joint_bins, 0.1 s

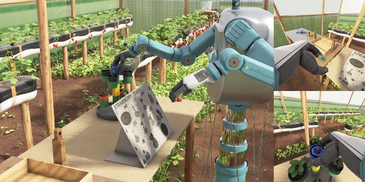R joints 45 12 -28 81 -8 -79 96, 663 -213 1021, 50 28 -82, 48 -87 0, 51, tips 15 11 124, 21 77 125, 4 77 125. L joints -49 35 74 130 75 -61 48, 280 522 1111, 49 -41 -76, -65 -76 0, 53, tips 15 -13 124, 21 -81 125, 4 -81 125. Torso joints 395. Base. Camera 258 1781 1520, 13 -94 -30, -99 -14 0

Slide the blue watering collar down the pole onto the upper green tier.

128 128 128 128 128 128 128 96 128 128 128 128 128 128 128 128 128 128 128 128 128 128 128 128 142 128 128 128 128 128 128 128 128 128 128 128 128 128
